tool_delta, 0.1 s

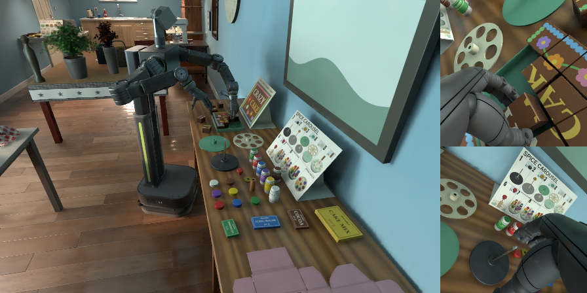R -90 518 1213, 0 100 0, 99 0 -15, 81, tips 13 -10 103, 18 89 104, 3 90 105, -11 90 102, -24 88 86. L 91 738 1610, -6 97 24, -22 -24 94, 34, tips 13 -16 104, 20 -62 105, 5 -62 105, -8 -35 48, -18 -35 43. Base. Camera 806, 1 53 85, 100 -2 0

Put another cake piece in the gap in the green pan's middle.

R500500500500500500500t500500500 L503499517500500500485t501493499i499504500m500504499r500500500l500500500 B500500500
